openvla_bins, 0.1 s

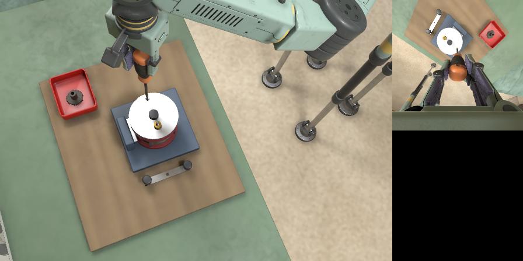R -99 -126 751, -7 32 94, -87 -48 9, 31. Base. Camera 1752, 7 -32 -95

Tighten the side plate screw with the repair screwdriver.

127 127 128 124 141 163 1 128 128 128
